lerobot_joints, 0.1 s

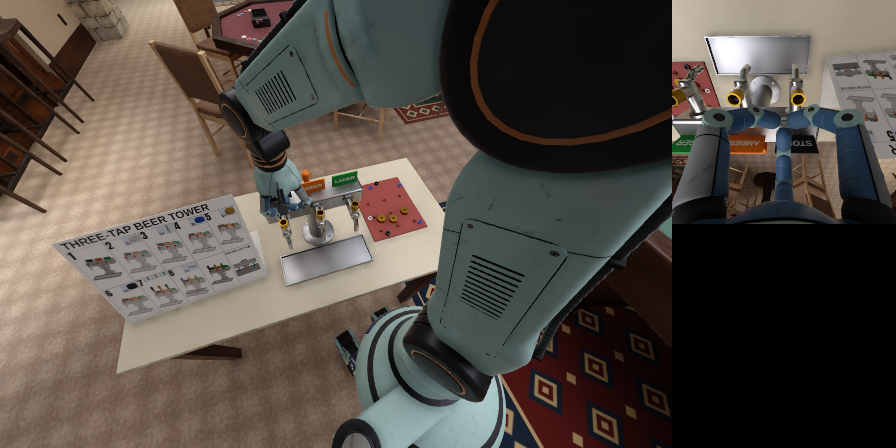R joints -19 4 113 -4 56 -27, 371 123 296, -1 -1 -100, 67 74 -1, 10, tips 0 -13 132, 11 6 132, -12 7 132. Torso joints 267. Base. Camera 33 177 741, 46 -26 -85, -49 -87 0
{"j1.pos": -18.9, "j2.pos": 3.8, "j3.pos": 112.5, "j4.pos": -4.0, "j5.pos": 56.5, "j6.pos": -26.6, "grip.pos": 7, "thumb_x.pos": 0.0, "thumb_y.pos": -13.0, "thumb_z.pos": 132.1, "index_x.pos": 10.9, "index_y.pos": 6.1, "index_z.pos": 132.4, "middle_x.pos": -11.8, "middle_y.pos": 6.5, "middle_z.pos": 132.4, "t1.pos": 267.0, "forward.pos": 0.0, "left.pos": 0.0, "turn_left.pos": 0.0}

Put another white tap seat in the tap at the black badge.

{"j1.pos": -20.9, "j2.pos": 5.6, "j3.pos": 112.5, "j4.pos": -3.7, "j5.pos": 54.5, "j6.pos": -25.2, "grip.pos": 0, "thumb_x.pos": 0.0, "thumb_y.pos": -10.3, "thumb_z.pos": 130.1, "index_x.pos": 6.9, "index_y.pos": 3.9, "index_z.pos": 129.6, "middle_x.pos": -7.7, "middle_y.pos": 4.6, "middle_z.pos": 129.6, "t1.pos": 267.0, "forward.pos": 0.0, "left.pos": 0.0, "turn_left.pos": 0.0}
